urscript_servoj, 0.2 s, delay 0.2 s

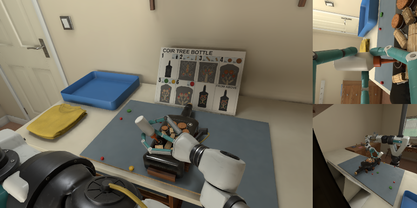R joints 75 94 -99 145 7 17 -109, 422 -74 134, 34 93 -17, -38 -4 -93, 34, tips 0 -23 199, 16 9 199, -26 16 199. Torso joints 214. Camera 5 -362 576, 71 44 -55, 48 -87 -7
servoj([1.3133, 1.6455, -1.7364, 2.5355, 0.1161, 0.2953, -1.9036])
rq_move(205)
set_thumb([0.000, -0.023, 0.199])
set_index([0.016, 0.009, 0.199])
set_middle([-0.026, 0.016, 0.199])
set_torso([0.214])

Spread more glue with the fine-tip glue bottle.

servoj([1.3111, 1.6617, -1.6690, 2.5401, 0.0381, 0.3016, -1.7667])
rq_move(227)
set_thumb([0.000, -0.021, 0.198])
set_index([0.006, 0.009, 0.196])
set_middle([-0.014, 0.009, 0.196])
